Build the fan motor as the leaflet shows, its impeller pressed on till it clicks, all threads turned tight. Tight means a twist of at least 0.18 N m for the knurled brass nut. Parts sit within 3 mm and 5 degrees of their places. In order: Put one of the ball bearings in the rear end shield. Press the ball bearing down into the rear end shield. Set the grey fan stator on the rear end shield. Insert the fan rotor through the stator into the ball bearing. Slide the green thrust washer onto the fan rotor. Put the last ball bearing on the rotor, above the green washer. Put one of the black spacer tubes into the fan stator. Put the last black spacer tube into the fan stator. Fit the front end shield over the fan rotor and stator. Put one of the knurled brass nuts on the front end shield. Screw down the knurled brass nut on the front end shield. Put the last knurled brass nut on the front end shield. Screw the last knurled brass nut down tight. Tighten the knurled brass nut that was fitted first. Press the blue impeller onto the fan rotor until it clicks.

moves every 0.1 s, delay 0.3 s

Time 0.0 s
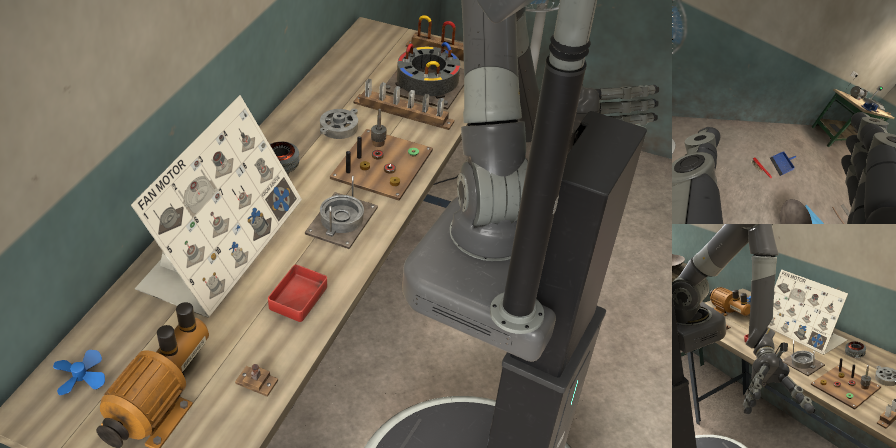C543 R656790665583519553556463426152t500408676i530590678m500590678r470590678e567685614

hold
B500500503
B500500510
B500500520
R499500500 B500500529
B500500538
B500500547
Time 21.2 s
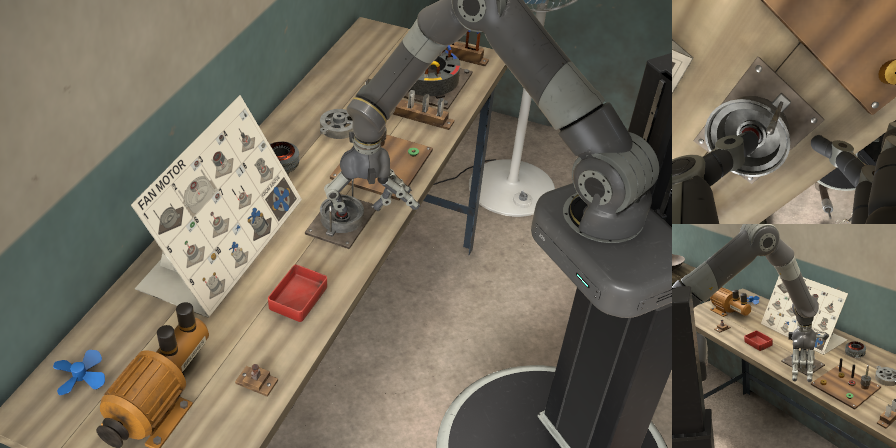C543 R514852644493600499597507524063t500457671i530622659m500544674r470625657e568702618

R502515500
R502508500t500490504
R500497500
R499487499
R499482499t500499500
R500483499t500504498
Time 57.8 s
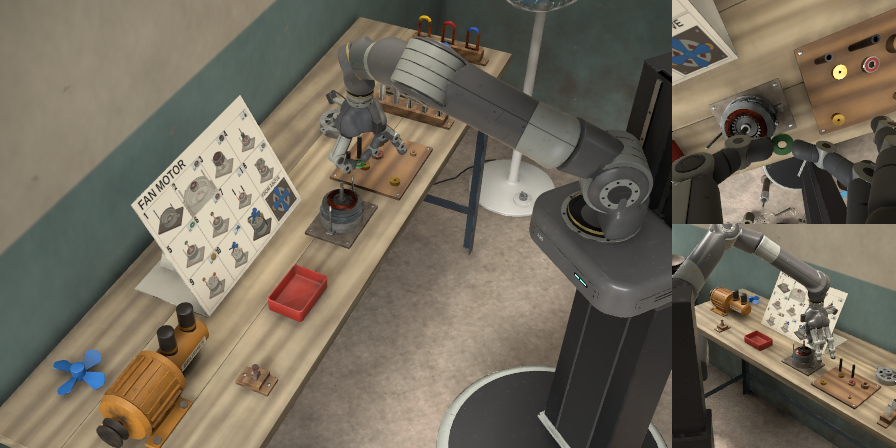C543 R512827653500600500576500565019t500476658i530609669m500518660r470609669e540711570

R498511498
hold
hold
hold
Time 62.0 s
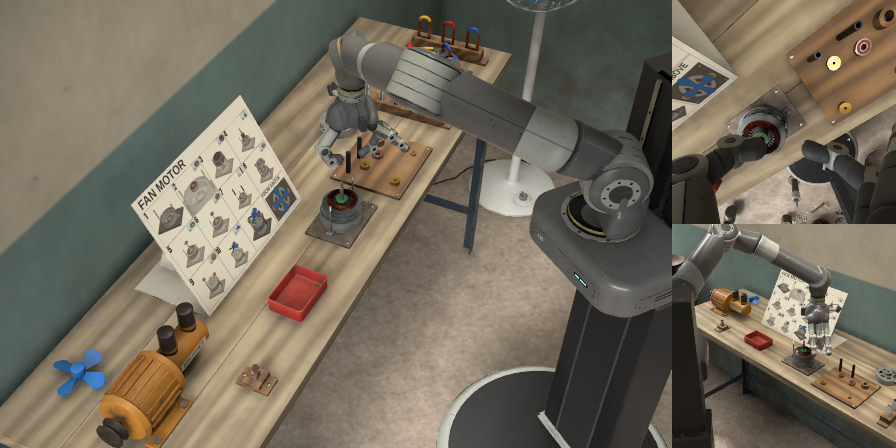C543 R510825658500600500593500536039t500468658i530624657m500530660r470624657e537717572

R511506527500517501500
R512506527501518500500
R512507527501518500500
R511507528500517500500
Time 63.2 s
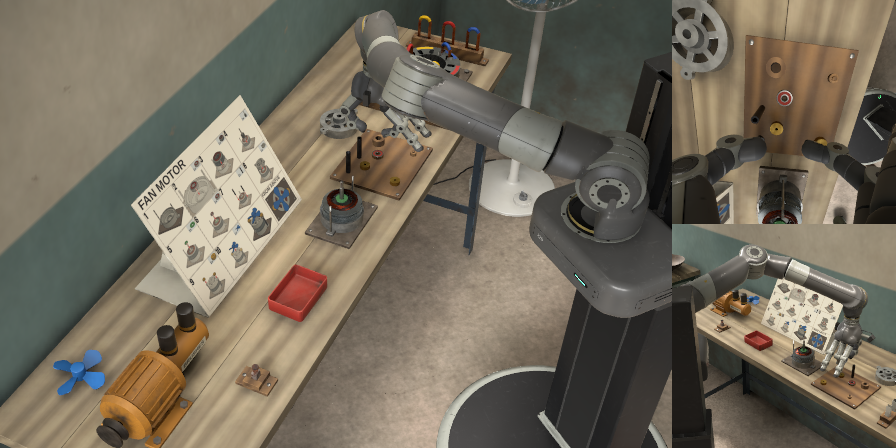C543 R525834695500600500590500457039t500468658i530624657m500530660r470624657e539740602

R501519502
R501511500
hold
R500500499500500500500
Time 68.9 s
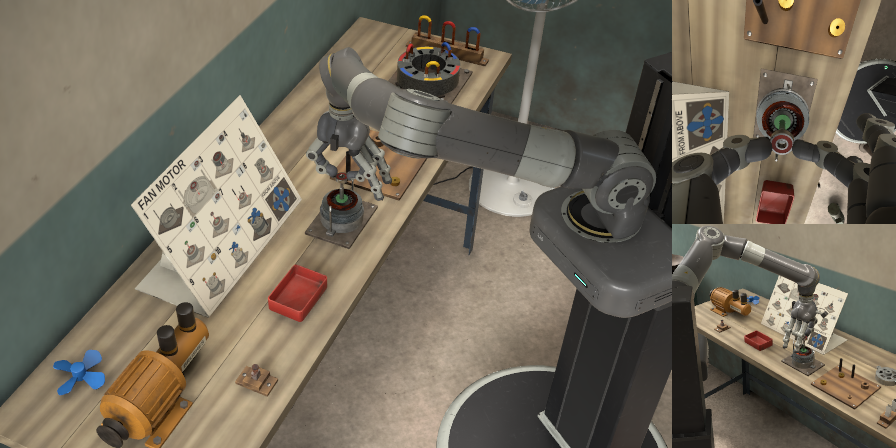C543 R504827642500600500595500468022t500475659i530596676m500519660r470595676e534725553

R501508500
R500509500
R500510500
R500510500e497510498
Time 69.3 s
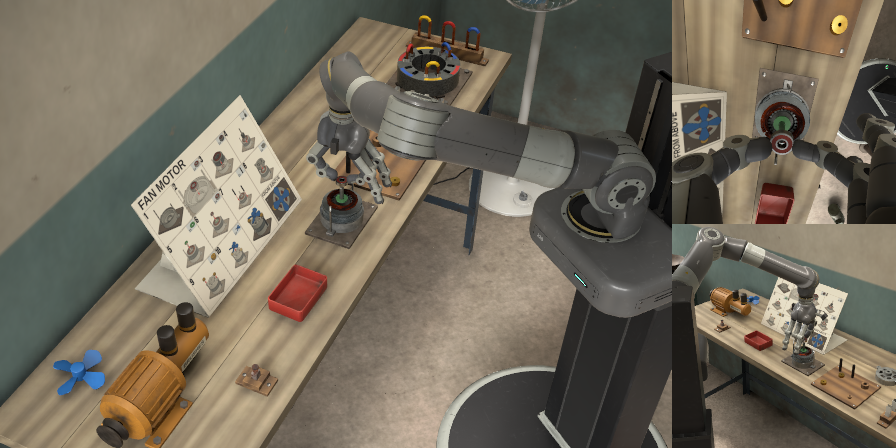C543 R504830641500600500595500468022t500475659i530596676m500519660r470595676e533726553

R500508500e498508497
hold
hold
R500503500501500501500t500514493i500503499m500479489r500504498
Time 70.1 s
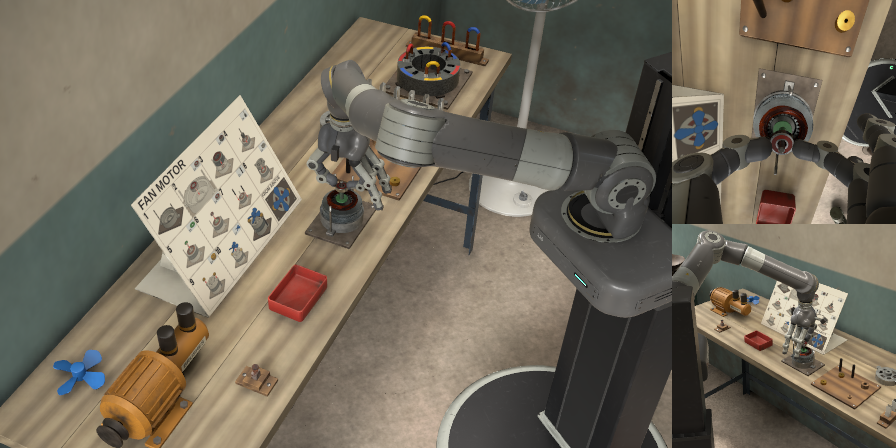C543 R504834641498600501595502468022t500475659i530597675m500519660r470596675e532729553

R501506499501500503500i500498501
R501508499501500504500
R501510499501500504500
R501512499501500503500
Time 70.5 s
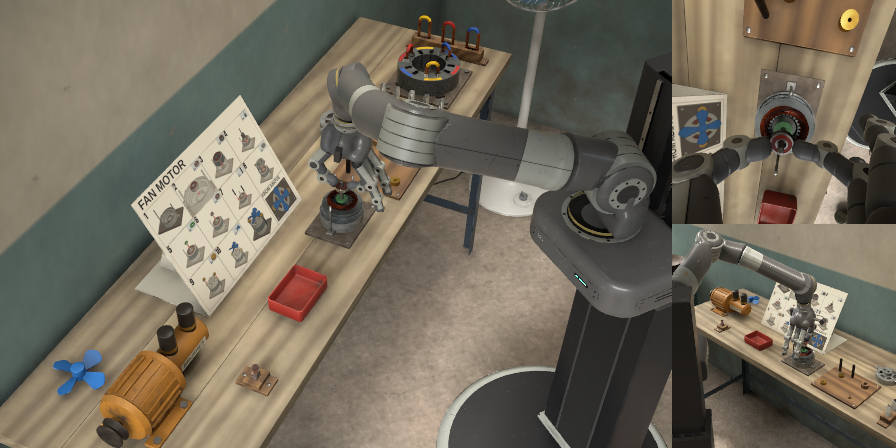C543 R504834641493600503594507468021t500474659i530597675m500519660r470597675e533728551

R501512499i500498500m500466478r500498501
R500513499
R500514499
R501514499
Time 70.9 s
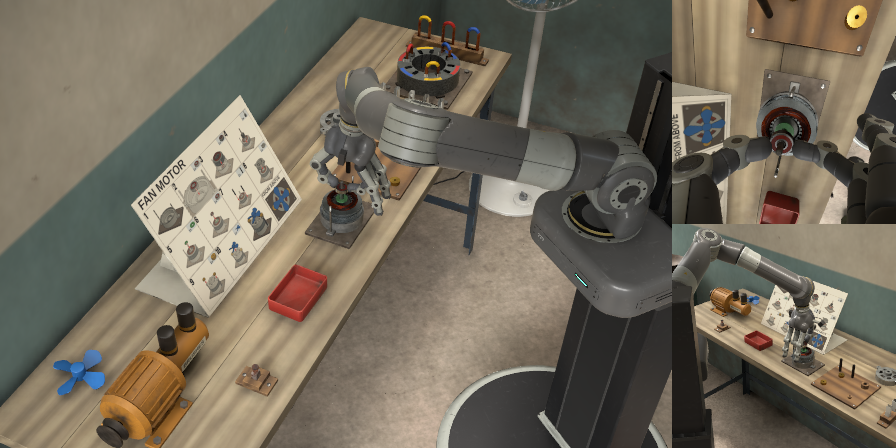C543 R505835641488599504594513468022t500474659i530595676m500519659r470596676e533728550

R501513499
R501513499
R500514499
R500514499
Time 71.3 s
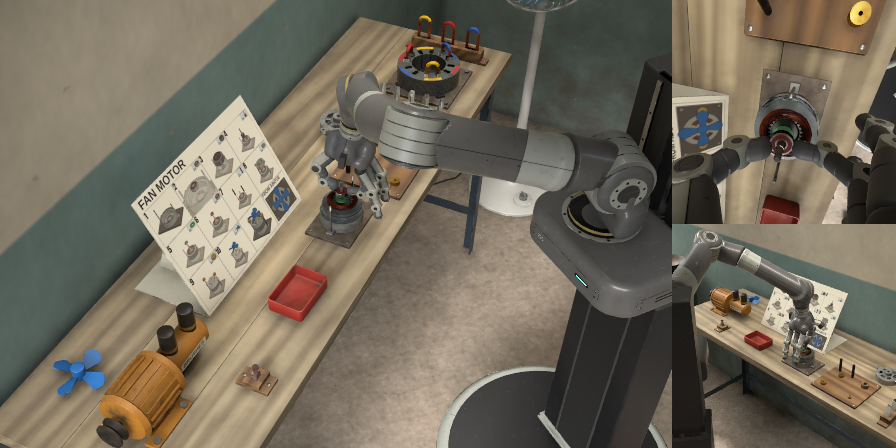C543 R504838641488599505594513468022t500474659i530594676m500519659r470595676e533729551

R501514499
R501513499
R501513499
R500512499
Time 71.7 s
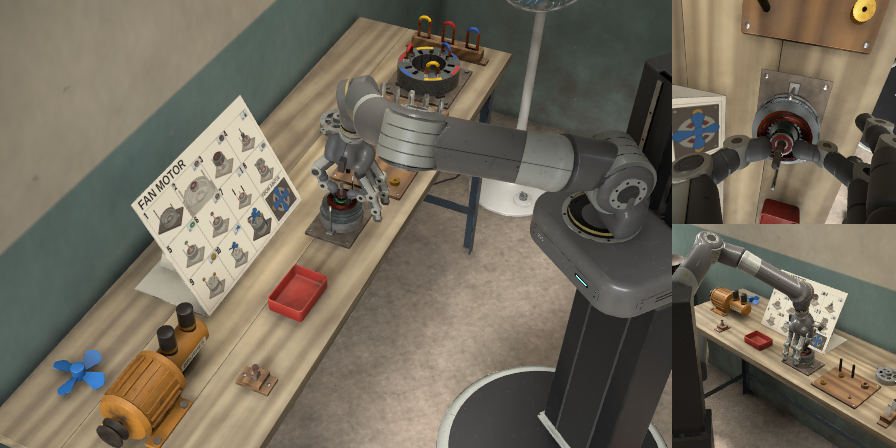C543 R504840641488599505594513468022t500474659i530594676m500519659r470595676e532730551

hold
hold
R500513499
R500514499
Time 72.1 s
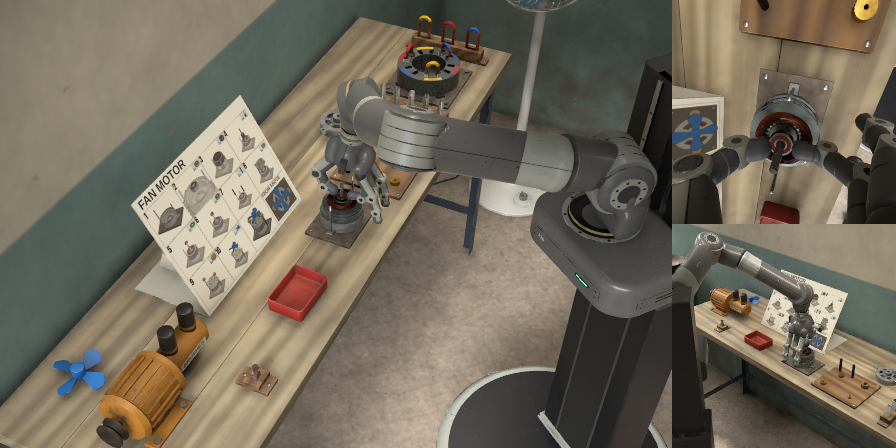C543 R505841641488599505594513468022t500474659i530594676m500519658r470595676e532731551

R500515499
R500516499
hold
R500517499
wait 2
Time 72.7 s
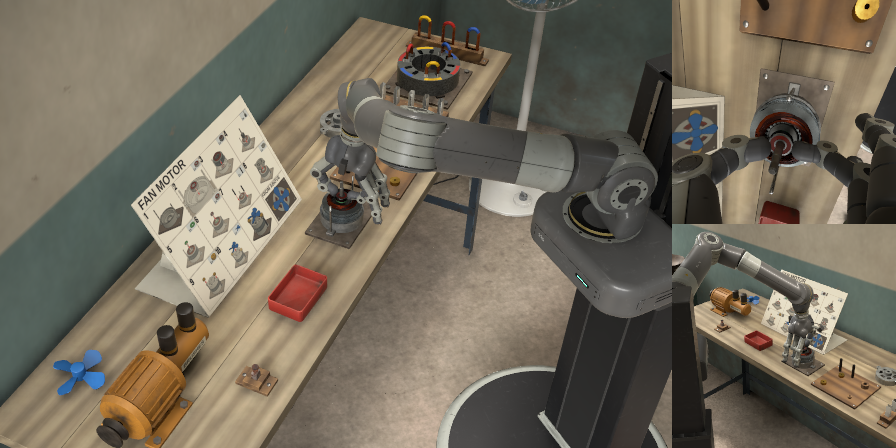C543 R505841641487599505594514468022t500473659i530594676m500518657r470595676e532731551

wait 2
R500513500t500514494m500482492
R500510500t500501500m500499500
R500506500t500498500m500501500
R501503500t500497500m500502500
R501501500t500495501m500503501
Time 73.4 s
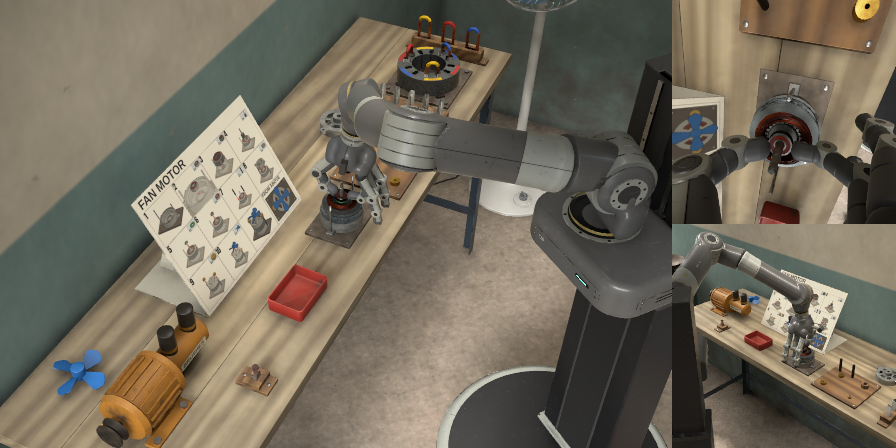C543 R505841641487599505594513468022t500473658i530594676m500518657r470595676e532731551

Rt500495500i500509496m500507501r500509496
R500499500i500519490m500507502r500519490
R500498500t500501500i500518490r500523486
R500494500t500502500i500516490m500504502r500519487
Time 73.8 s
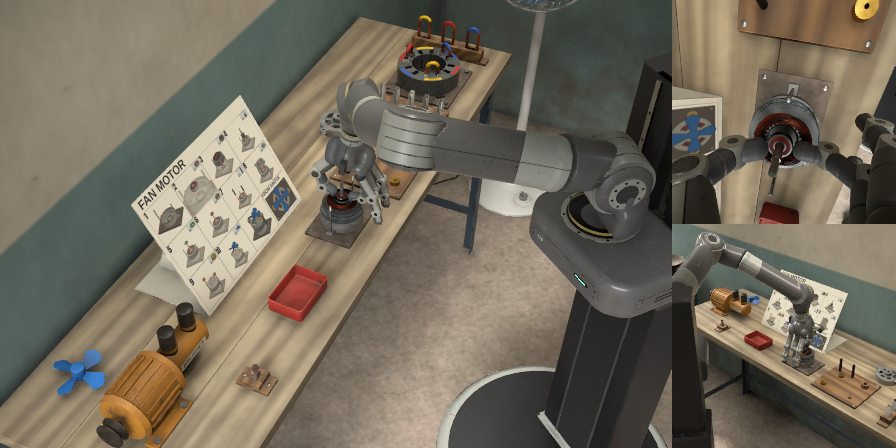C543 R505842642489599504594512468029t500469658i530596675m500521658r470596676e532731551

R500489499i500513491m500502501r500511491
R500486499i500511492r500508494
R500487499i500507494
Rr500503497
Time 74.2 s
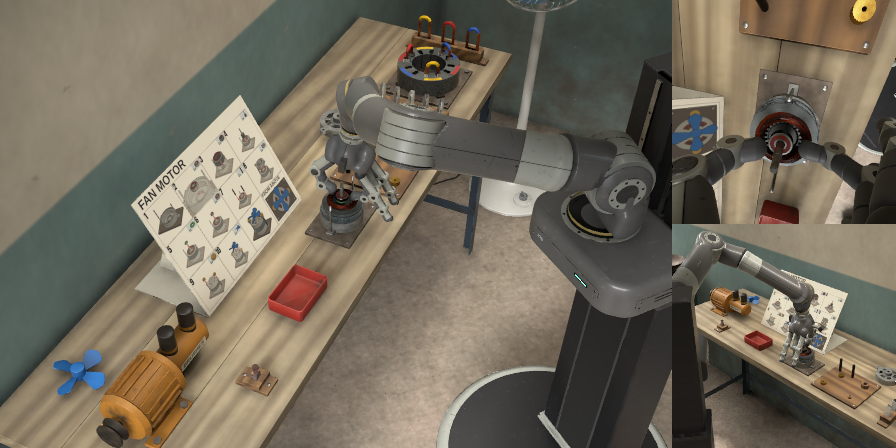C543 R505839641489599504594512468035t500469658i530617663m500527660r470620661e533729551

R500498500
Ri500504496r500501499
hold
Ri500505496
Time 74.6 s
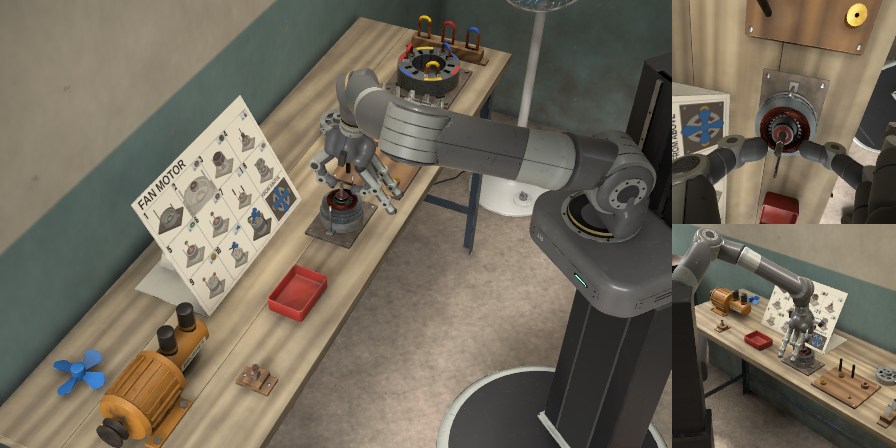C543 R505836641489599504594512468034t500470658i530621660m500527660r470623658e533727550

Rt500493507m500507507
Rt500476518i500503497m500527518
Rt500456520i500501499m500549519
Rt500447512m500553511
Rt500463503m500537501
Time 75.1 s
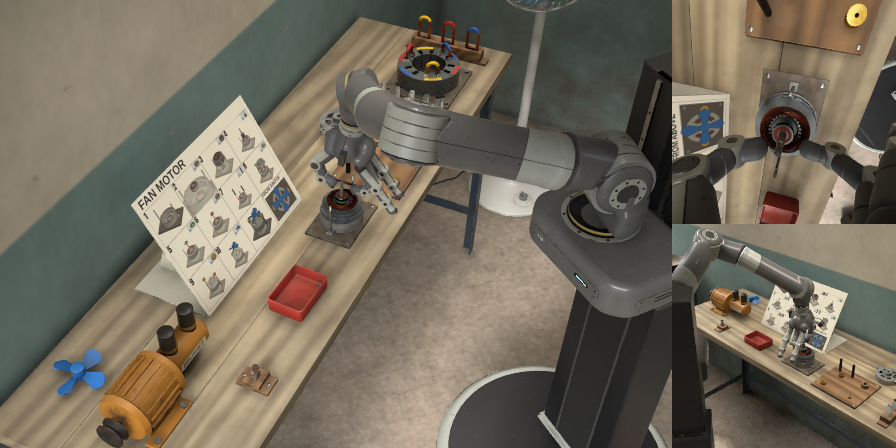C543 R505835641489599504594512468041t500467661i530624657m500531664r470624657e533727550

Rt500477497m500518497
Rt500489497
hold
Rm500501500
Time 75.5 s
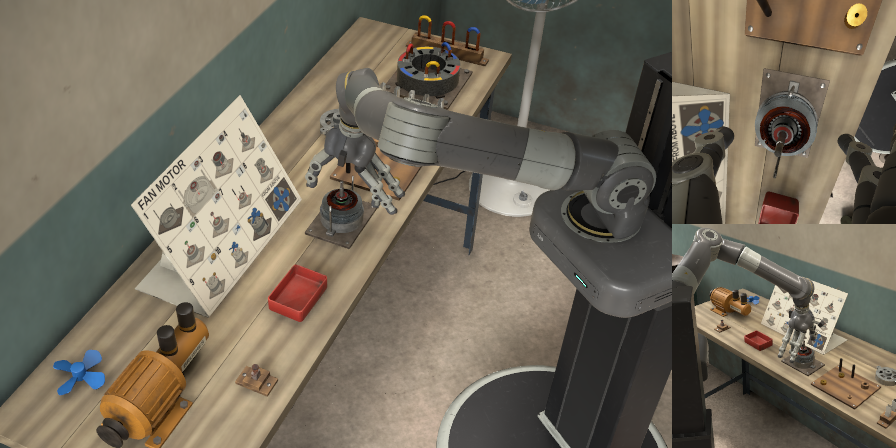C543 R505835641489599504594512468143t500418679i530625657m500585680r470624657e533727550

R500499500
R500492500
R500483501
R500474502501499500500
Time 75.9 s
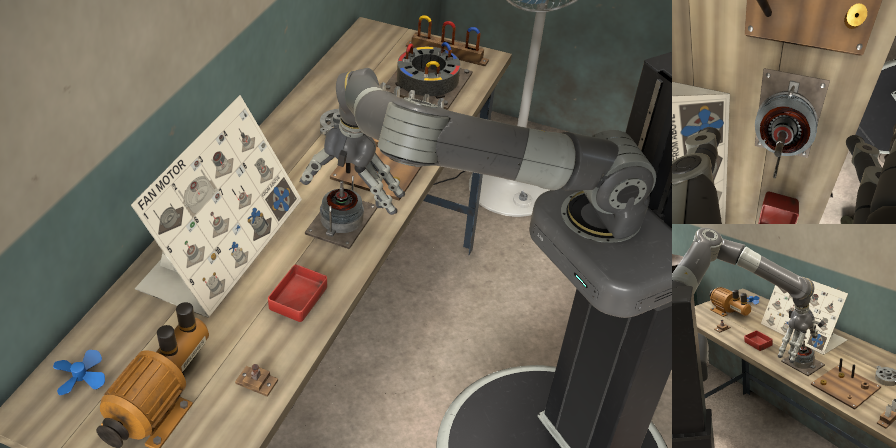C543 R505835641489599504594512468152t500408676i530625657m500591678r470624657e533727550

R500471504503497500500
R501478509508494500500
R502488515511491500500t500505500m500496500
R502498518513490499500t500513500m500488500
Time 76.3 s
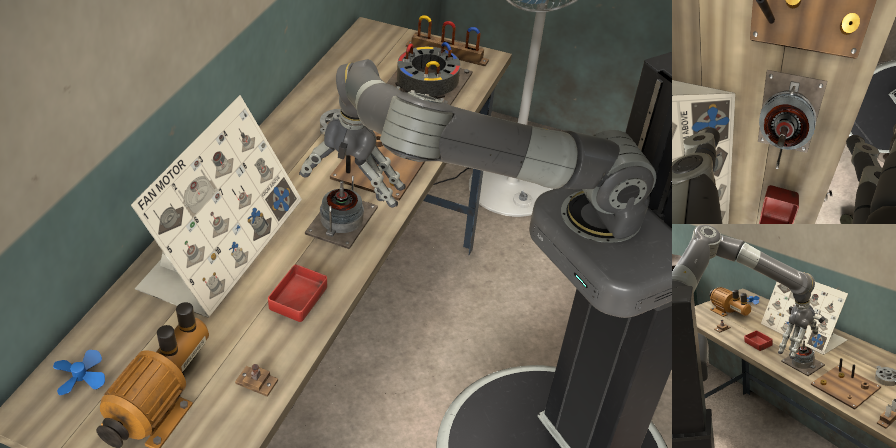C543 R505827642489599505594513469152t500407676i530625657m500591678r470624657e536721549

R502504519514490499500m500488500
R502507518515489500500t500511500m500489500e497514487
R502506518515489500500t500508500m500489500
R503506519515490500500t500507500m500489500
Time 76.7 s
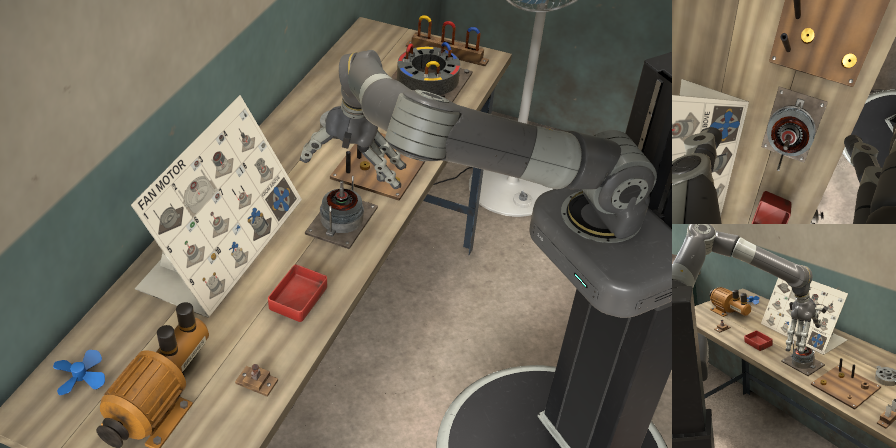C543 R505823649488597520598516484144t500415676i530625657m500582679r470624657e536722544

R503507519514490500500t500506500m500489500
R503507518515489500500t500506500m500489500
R503507518515489500500t500507500m500489500
R502507518515490500500t500508500m500489500
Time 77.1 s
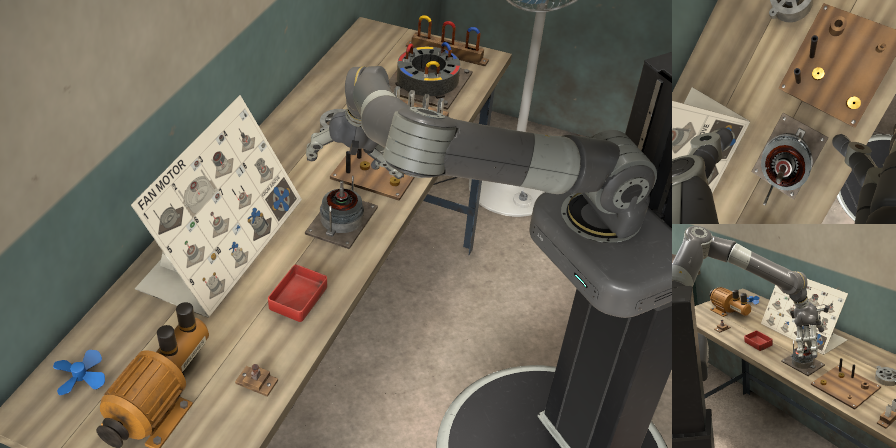C543 R506825658483591538598517504121t500425676i530625657m500569678r470624657e535727541

R503508519515490499500t500508499m500489499
R503508519515490499500t500509500m500489500
R504507520514489500500t500509500m500488500
R503507520514489501500t500509500m500488500
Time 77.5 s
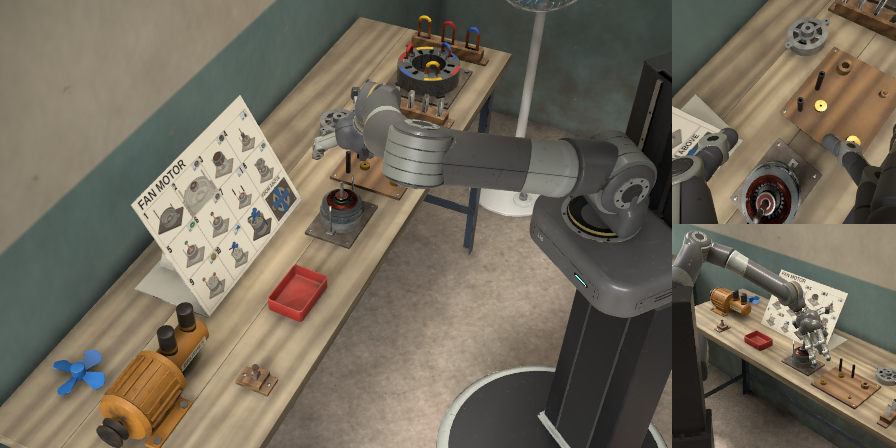C543 R507828666476581553596513524100t500432676i530625657m500556678r470624657e533735539

R503507520515489501500t500509500m500488500
R503507518515490500500t500509500m500488500
R502506517513490500500t500509500m500488500
R502505514510492501500t500511500m500488500
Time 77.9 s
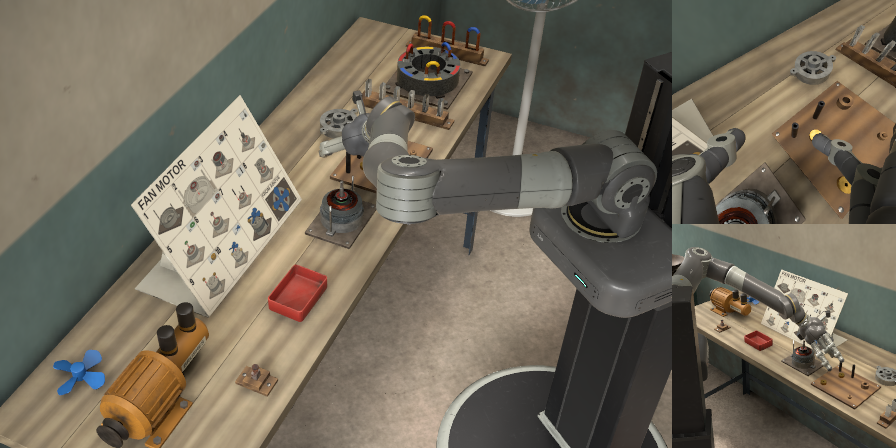C543 R508831674468571563592507539080t500441676i530625657m500544678r470624657e531750537

R502504510507495501500t500511500m500489500
R501502504504498500500t500512500m500495500
R500500501502499500500t500512500m500496500
Rt500513500m500498500
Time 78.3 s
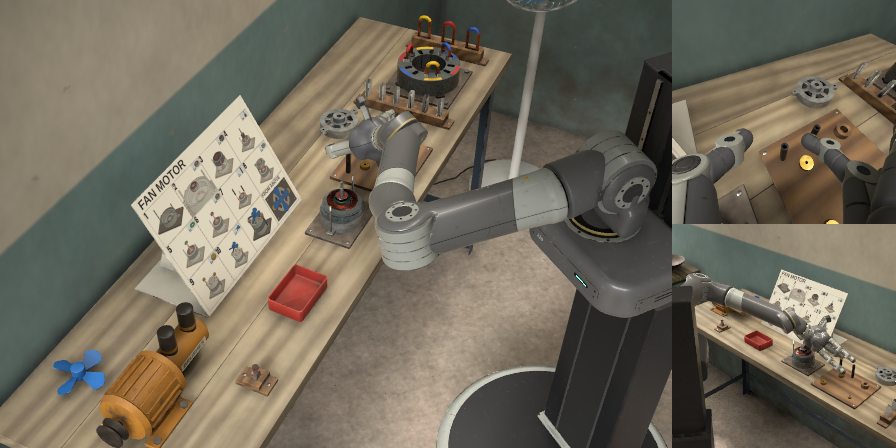C543 R509833682458558570585497553053t500452676i530625657m500529678r470624657e533778536

Rt500513500m500498500
Rt500502499m500497499
Rt500509497i500497503m500485495r500497503
R500502500t500506499i500499500m500499500r500501500
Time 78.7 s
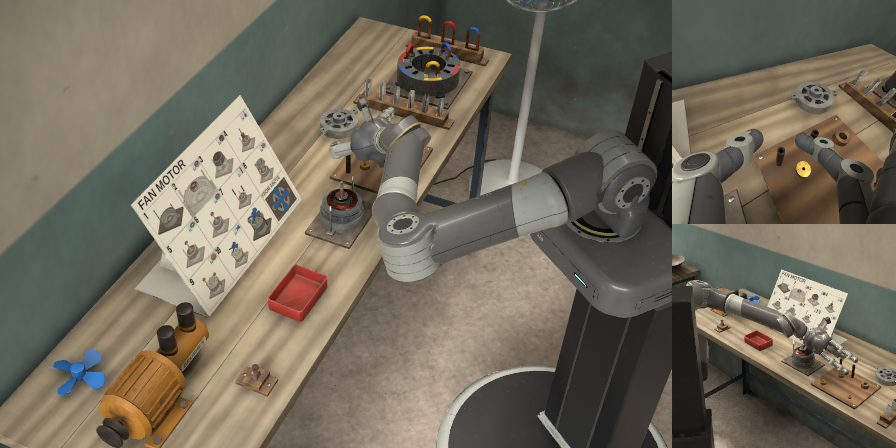C543 R509833683457556571584496554035t500466676i530625657m500524678r470624657e534780536

R501508499t500509498i500498502m500491497r500498502
R501514499t500498501i500500499m500508502r500500499
R500517499t500500501i500504496r500501499
R500516500i500504496r500504496
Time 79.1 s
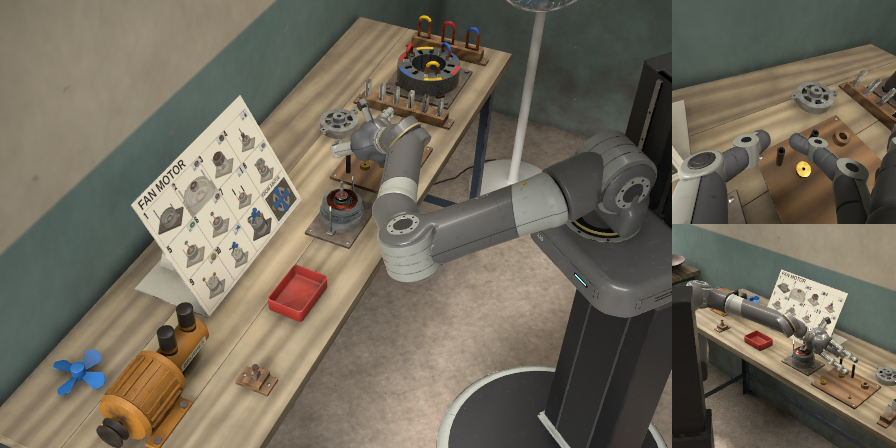C543 R509834683457556571584496554019t500473675i530624658m500515676r470624658e534780536

R500513500m500503501r500503497
R500510500r500504496
Rt500501500r500505496
Rr500505496
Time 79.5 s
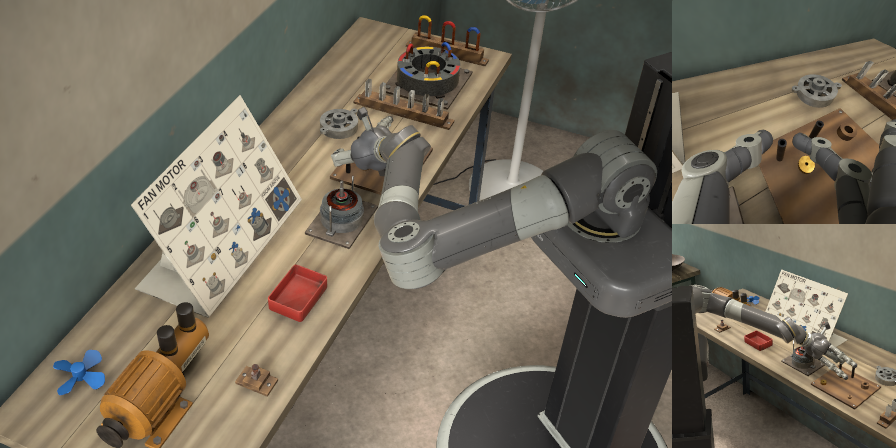C543 R509841683457556571584496554025t500474676i530621660m500522677r470622660e536786536

Ri500505496
hold
Rt500504500i500503497m500496500
Rr500501499
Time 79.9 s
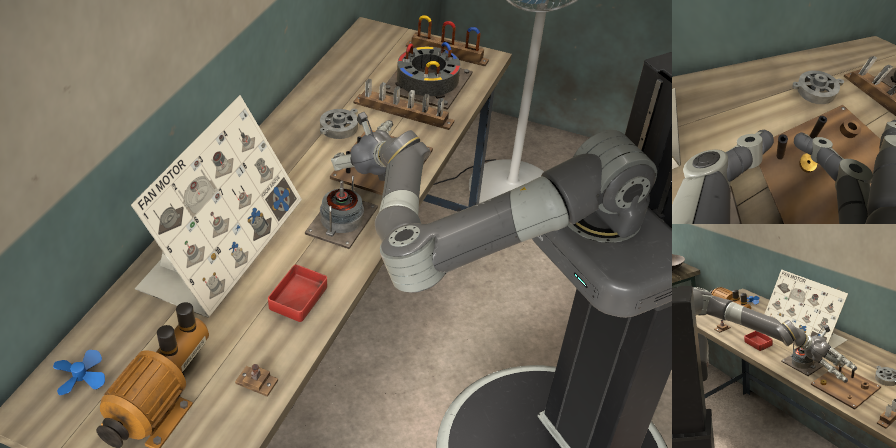C543 R509843682457556571584496554024t500475676i530621660m500523678r470625657e536787536

Rt500504500m500496500
Rt500504500m500496500
Rt500504500m500496500
Rt500504500m500496500
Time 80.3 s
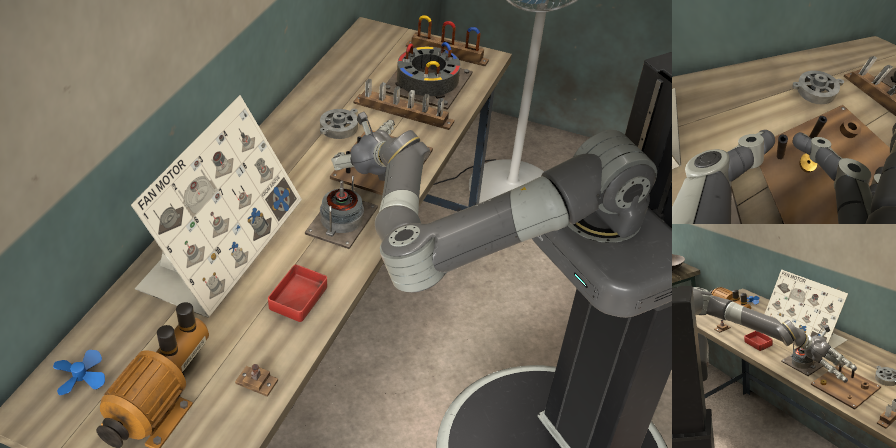C543 R509843682457556571584496554018t500478676i530624657m500520678r470623658e536787536

Rt500504500m500496500
Rt500504500m500496500
Rt500499500m500499500
Rt500502499i500498502m500495498r500500499
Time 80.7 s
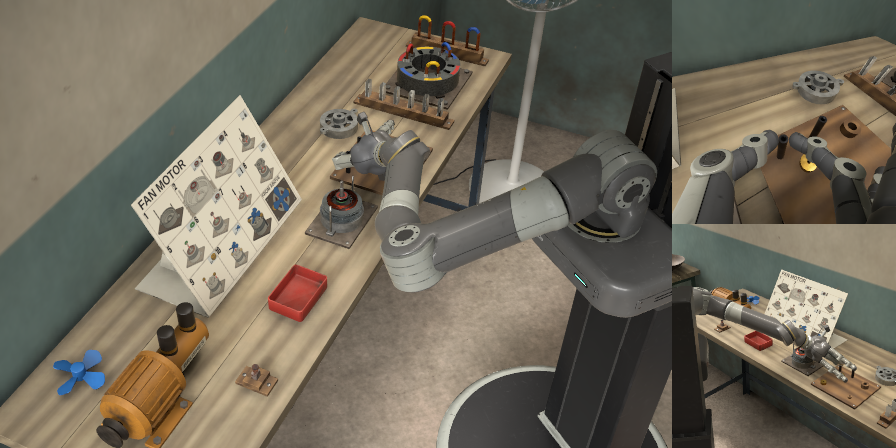C543 R509843682457556571584496554010t500482676i530624657m500515678r470623658e536787536

Rt500505498i500493506m500491496r500497503
Rt500508497m500489495r500493506
Ri500492506r500492506
Rt500508497i500492506r500491507
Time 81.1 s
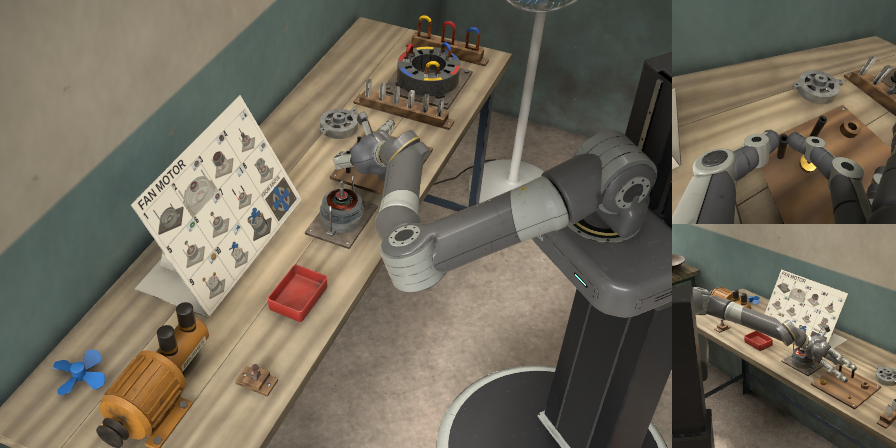C543 R509843682457556571584496554008t500482676i530624658m500514678r470622660e536787536

Ri500492506r500493505
Ri500492505r500493505
Ri500492505r500496503
R500497500i500492505r500496502
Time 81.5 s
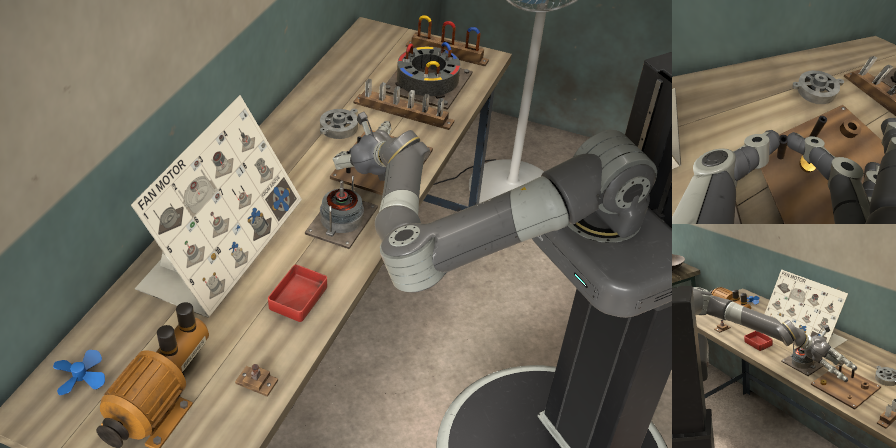C543 R509843682457556571584496554006t500483675i530615664m500513677r470614666e536787536

R500489500i500492505r500499500
R500479498i500492505
R500467495500501500500
R498459489500502500500
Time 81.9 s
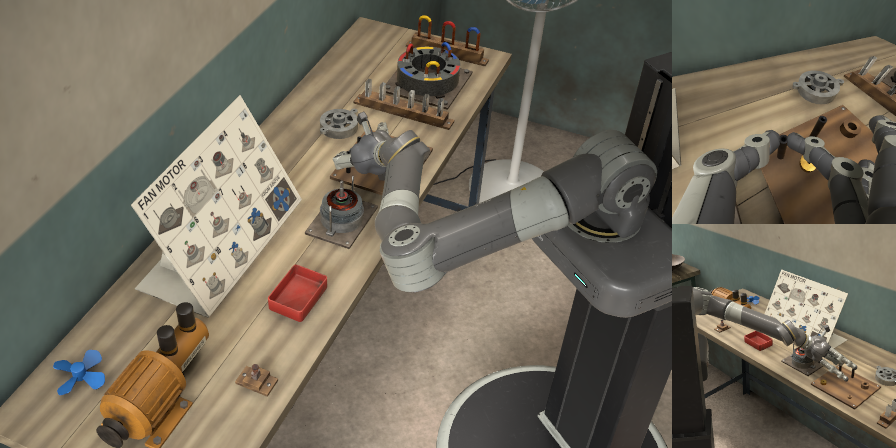C543 R509842682457556571584496554006t500483675i530605671m500513677r470606672e535785536

R495459477500504500500
R493464466500506500500e508456463
R491472457500507500500
R490479452500508500500
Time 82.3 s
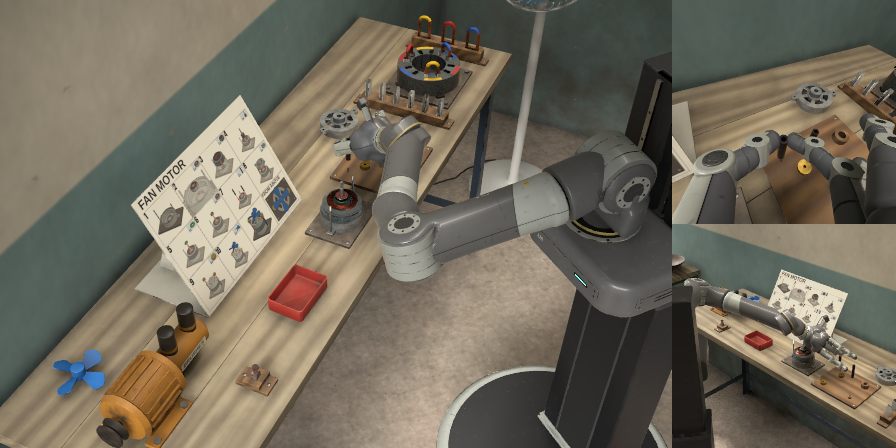C543 R509827679459556572585496552006t500484675i530598675m500513677r470602674e534770529

R489484450500508500500
R489485453500508499500e526437469
R492488462500507499500
R493490471500505500500
